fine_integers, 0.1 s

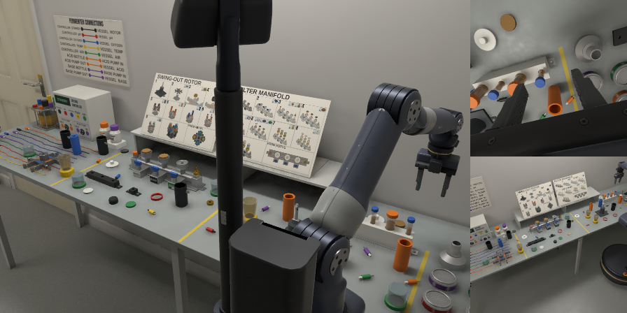R 591 -158 222, 0 0 -100, -1 -100 0, 62. Base. Camera -642 -243 853, 75 50 -43, 55 -84 -1
59054,-15754,22184,-31392,129,-19,6151,0,0,0

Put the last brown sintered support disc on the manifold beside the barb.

60767,-14445,20036,-31373,1106,-7,6425,1,-4,0
